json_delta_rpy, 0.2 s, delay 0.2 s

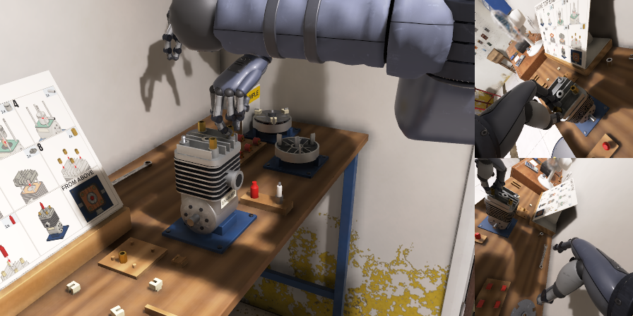R 601 -326 1092, 0 0 -100, 48 88 0, 96, tips 15 -12 123, 24 104 125, 7 106 125, -10 40 66, -21 39 59. L 429 -51 1017, 0 0 -100, -54 -84 0, 9, tips 15 -34 125, 24 -58 126, 6 -59 126, -10 -40 66, -22 -39 60. Base. Camera 176 841 1380, 24 -88 -42, -97 -25 -1

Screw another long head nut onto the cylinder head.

{"left": {"grip": 0.00, "thumb": {"thumb_x": 1.0, "thumb_y": -10.1, "thumb_z": -2.6}, "index": {"index_x": -1.9, "index_y": 4.4, "index_z": -1.2}, "middle": {"middle_x": 0.1, "middle_y": 5.0, "middle_z": -1.6}, "ring": {"ring_x": 0.0, "ring_y": 0.1, "ring_z": -2.7}, "little": {"little_x": 0.8, "little_y": -1.0, "little_z": -2.0}}}
